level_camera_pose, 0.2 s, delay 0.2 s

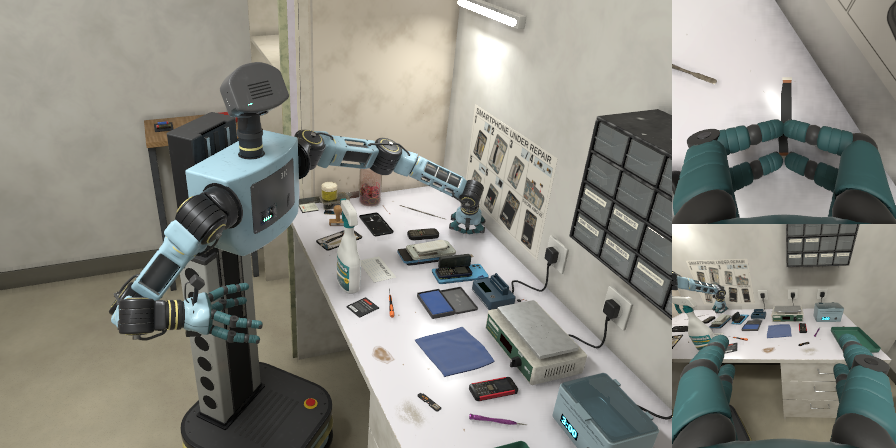R -180 795 1005, 93 20 32, 32 2 -95, 112, tips 19 -66 131, 19 66 131, -19 66 131, -19 -66 131. L 462 1082 1833, 12 88 46, 97 0 -24, 0, tips 19 6 109, 19 -7 110, -19 -9 109, -19 9 109. Base. Camera 1087, 0 50 87, 100 0 0
R455699501593520532532502405112t500500500i500500500m500500500r500500500 L615770708512588546597500476000t500500500i500500500m500500500r500500500 B500500500

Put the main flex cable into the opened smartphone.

L616768708512588547597500476000t500500498i500503497m500504497r500496497
